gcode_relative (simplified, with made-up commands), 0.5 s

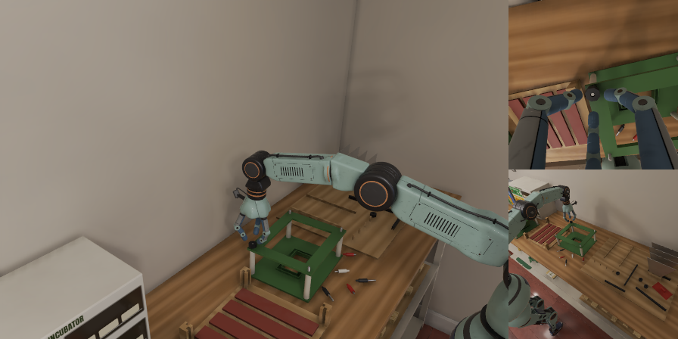R 703 80 980, 4 1 -100, -64 -77 -3, 38, tips 0 -27 146, 24 13 147, -23 14 147. Base. Camera 70 955 1739, 53 -73 -44, -80 -60 2

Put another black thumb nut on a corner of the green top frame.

G91 G1 X-17.1 Y-1.8 Z72.3 A0.0 B0.0 C0.0 S38.7
